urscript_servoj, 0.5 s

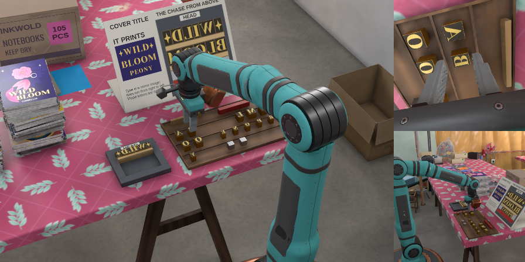R joints -8 -7 120 0 66 97, 551 71 57, 1 0 -100, 100 2 1, 35. Camera -857 647 1378, 69 -29 -66, -40 -92 -1
servoj([-0.1424, -0.1272, 2.1007, 0.0024, 1.1586, 1.6904])
rq_move(174)

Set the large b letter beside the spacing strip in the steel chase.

servoj([-0.1372, -0.1244, 2.1004, -0.0032, 1.1579, 1.6879])
